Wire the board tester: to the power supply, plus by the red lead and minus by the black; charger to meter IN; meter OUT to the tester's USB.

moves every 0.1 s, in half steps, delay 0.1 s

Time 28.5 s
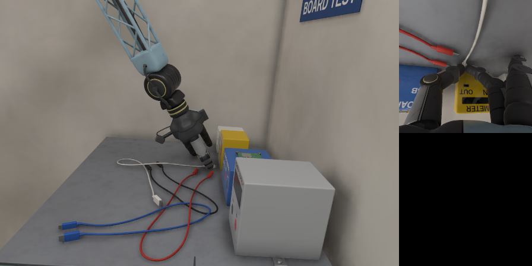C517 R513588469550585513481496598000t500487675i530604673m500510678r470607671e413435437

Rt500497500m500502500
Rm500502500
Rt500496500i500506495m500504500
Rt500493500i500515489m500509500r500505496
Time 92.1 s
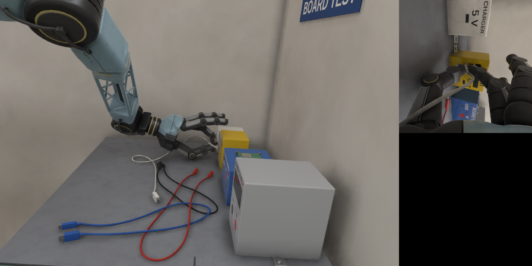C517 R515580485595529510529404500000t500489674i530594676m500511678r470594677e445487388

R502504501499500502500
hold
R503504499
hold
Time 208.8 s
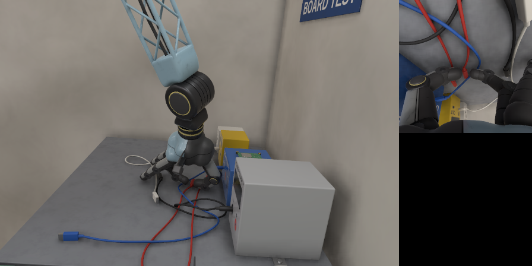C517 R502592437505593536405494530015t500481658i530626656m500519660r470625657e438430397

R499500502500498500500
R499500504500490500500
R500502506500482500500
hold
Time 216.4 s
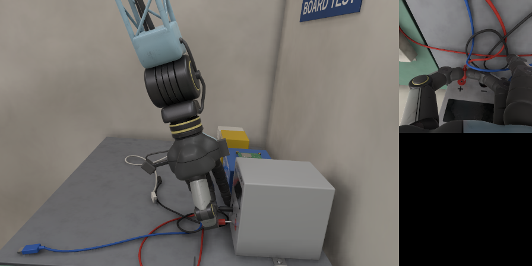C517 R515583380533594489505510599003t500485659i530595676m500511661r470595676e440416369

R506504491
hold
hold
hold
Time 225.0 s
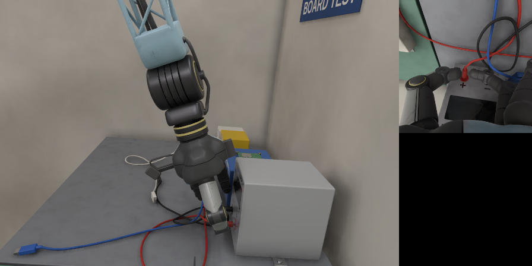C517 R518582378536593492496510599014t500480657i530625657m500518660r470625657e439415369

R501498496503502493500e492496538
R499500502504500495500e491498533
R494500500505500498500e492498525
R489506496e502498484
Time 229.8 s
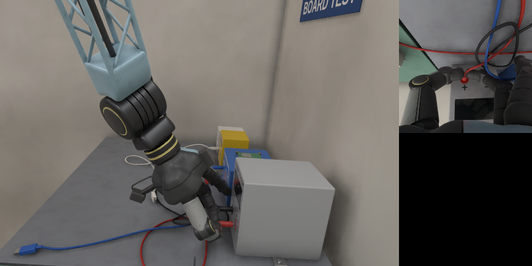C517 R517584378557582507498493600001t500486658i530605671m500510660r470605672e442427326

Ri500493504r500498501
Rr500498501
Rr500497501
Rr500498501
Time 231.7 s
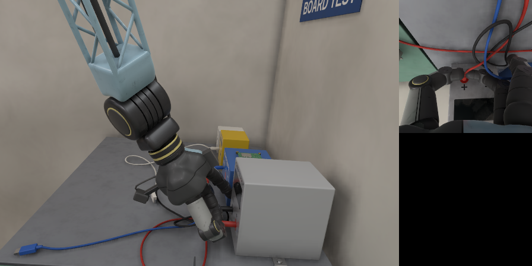C517 R519584378557582508497493600000t500486657i530596676m500509659r470599674e442428327

R504498500
R501498498
R499500497
R496500499
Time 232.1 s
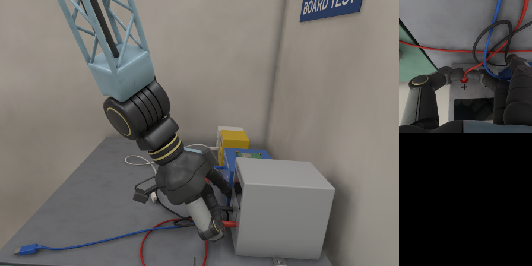C517 R518584378557582507497493600000t500486657i530596676m500509659r470599674e442428326

hold
R496500499
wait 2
Rt500508496i500502499m500487493r500499501
R499500497t500502498i500513493m500496496r500506497
Rt500495500i500517490m500506500r500518489
Rt500492501i500520487m500510500r500514491
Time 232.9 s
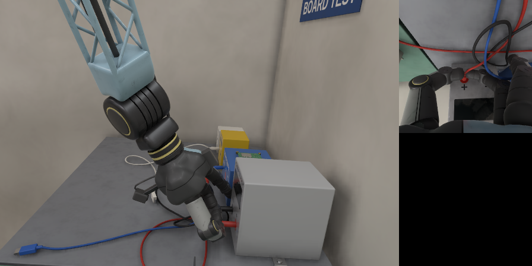C517 R518584378557582507497493600002t500485657i530603672m500510660r470602673e442428326

Rt500492501i500518487m500510501r500516489
R499498502t500495501i500513490r500513490
R499492502t500498500
R499486502m500502500
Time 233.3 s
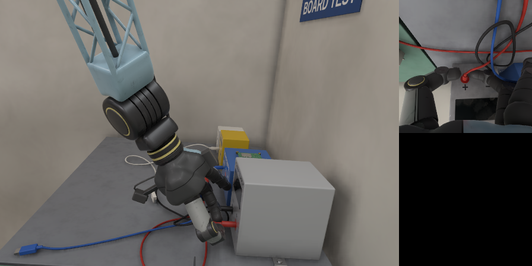C517 R518584378557582507498493600018t500478658i530623658m500520660r470622659e442427326

R498476499
R496466499m500499500
R493456502
R490450504
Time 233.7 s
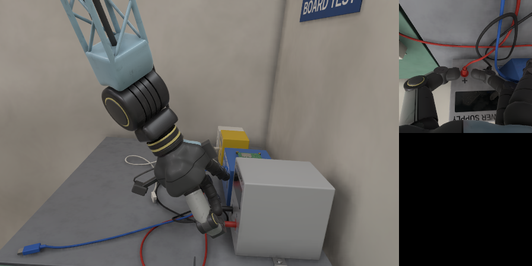C517 R518578378557582507498493600020t500478658i530624657m500521660r470625657e439420327

R481450510
R476452512
R472458517
R471468519
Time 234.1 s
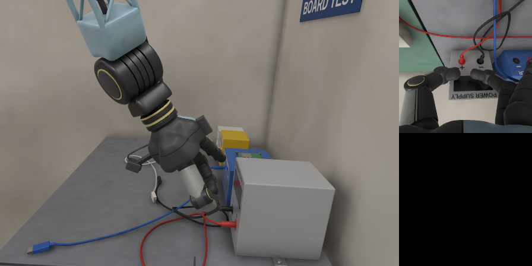C517 R513567380557582507498493600019t500478658i530624657m500520660r470625657e435411329

R482482512
hold
hold
R500500500
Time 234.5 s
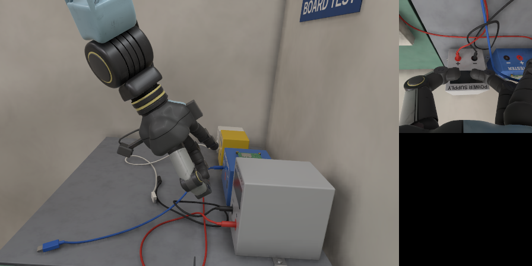C517 R510564383557582507498493600019t500478658i530624657m500520660r470625657e434408330

hold
hold
hold
R500498500
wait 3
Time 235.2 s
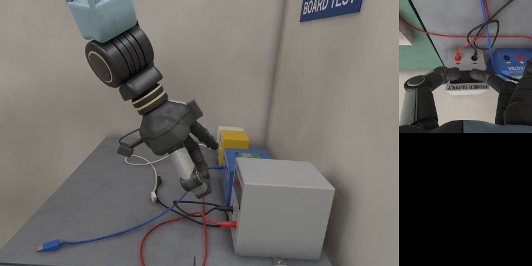C517 R510564383557582507498493600019t500478658i530624657m500520660r470625657e434408330

R488504504499496504500
R474510505497490507500
R465514507494486509500
R461518510493484512500
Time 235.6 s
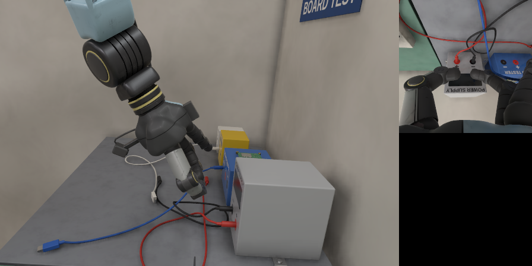C517 R506566384553584509492495600019t500478658i530624657m500520660r470625657e434407332

R463520513491484518500
R467516513489486522500
R477512508491492518500e490472595
R489506506495496513500e492482581
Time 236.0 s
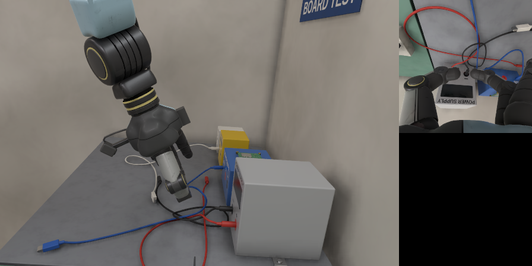C517 R498570386541591508482500598019t500478658i530624657m500520660r470625657e433402347

R497502503496498511500e489484575
R497502503494498509500
R490508504494498509500e487492598
R490508503494498509500
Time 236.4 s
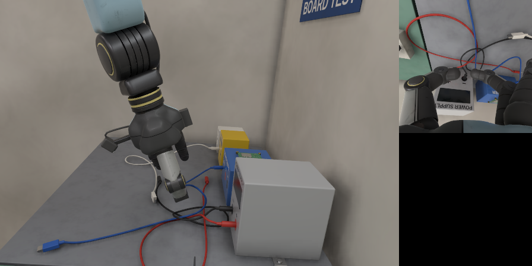C517 R497571387534594506480501598019t500478658i530624657m500520660r470625657e431399363

R498500506494498509500
R500500504496498509500
R498504506496498509500e472514620
R496504505494498509500e469522617
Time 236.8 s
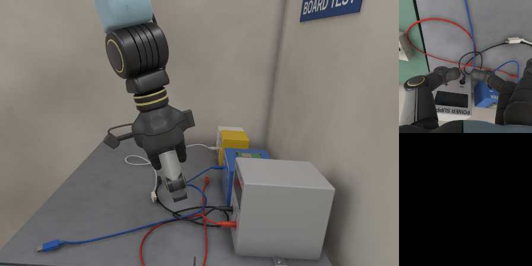C517 R496572388528596505478502598019t500478658i530624657m500520660r470625657e427400387

R498498506493498508500
R498498506493498508500
R499502504494498509500
R497506501494498510500
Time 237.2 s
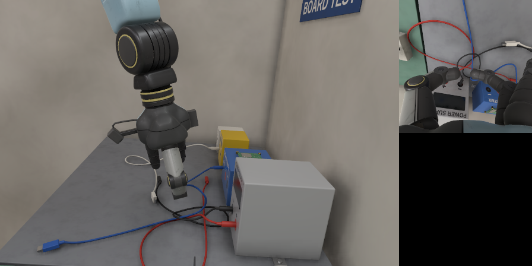C517 R496572389522598501476504597019t500478658i530624657m500520660r470625657e422405405

R495506502490498513500e480542576
R495506507490496515500e477548579
R498504506494498510500
hold
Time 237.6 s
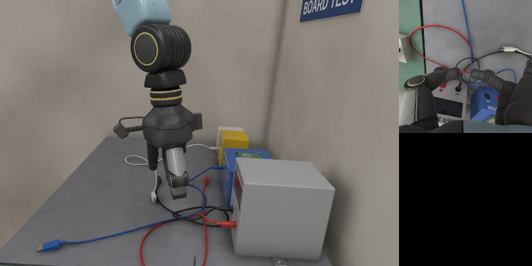C517 R495573390513599497473507596019t500478658i530624657m500520660r470625657e420412416

hold
hold
hold
hold
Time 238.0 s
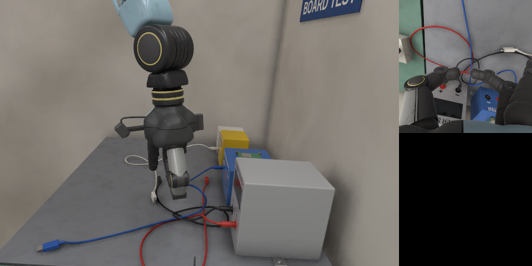C517 R495573389512599496474507596019t500478658i530624657m500520660r470625657e419413418

R500500511501492498500
R500500526504486495500
R502500538509482493500
R503502540510476491500
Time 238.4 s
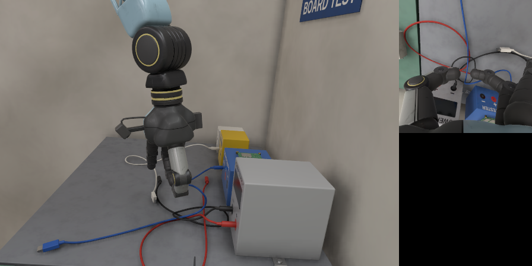C517 R495573395515599501465505594019t500478658i530624657m500520660r470625657e420410415

R506504545510474491500
R506504550512472492500
R509506553514470491500
R511510554514468493500e541496417
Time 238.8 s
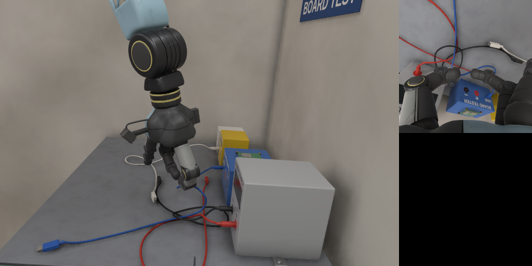C517 R497574405521597512447501585019t500478658i530624657m500520660r470625657e424407402

R513514555513468494500
R515516555513470494500
R514518551512472496500
R515518545510472497500
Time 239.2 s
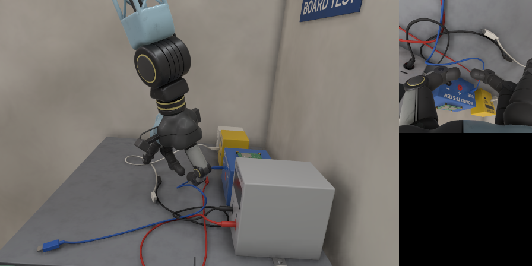C517 R500577417520595524429497570019t500478658i530624657m500520660r470625657e431410391

R512516539509476499500
R509514532507482498500
R504508517
R502502505503498499500
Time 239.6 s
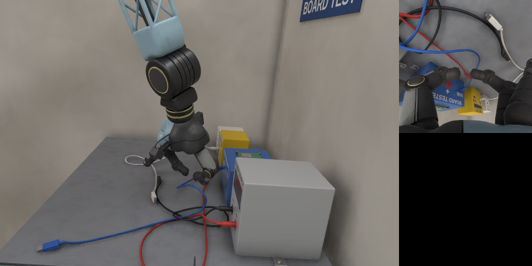C517 R503580424517593531420495560019t500478658i530624657m500520660r470625657e435415389

hold
hold
R508506507501504503500t500502500m500498500
R517512517503508503500t500502499m500497498
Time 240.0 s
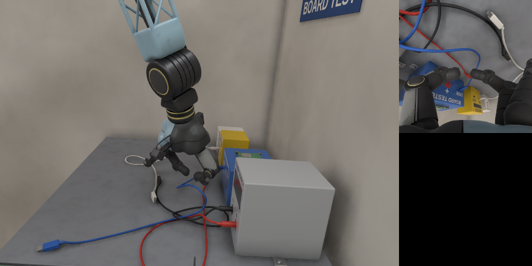C517 R503581425517593532421494561018t500478658i530624657m500520660r470625657e435416389

R523520524503512503500t500507497i500495504m500488494r500497503
R525522525503514503500t500502500i500500499m500499500r500500499
R525526525503514503500t500504498i500498502m500493497r500498501
R523528524503514503500t500499501i500503497m500505503r500502498
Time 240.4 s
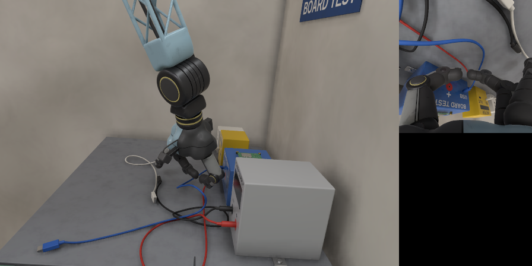C517 R509586430518593532427490568009t500482657i530623658m500514658r470623658e436423395

R519530518502512501500t500499501
R513524511502508501500e510528502
R505514504i500501499
hold
